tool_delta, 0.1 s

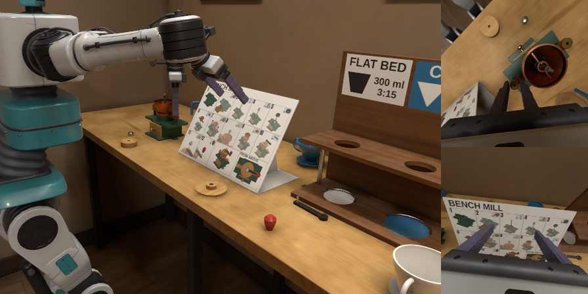R 42 238 1134, 57 71 42, 60 0 -80, 114. L -173 373 1416, 0 100 0, -14 0 99, 29. Base. Camera 492, 1 34 94, 100 -3 0

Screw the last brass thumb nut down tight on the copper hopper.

R500500500 L500500500500500500511 B500500500
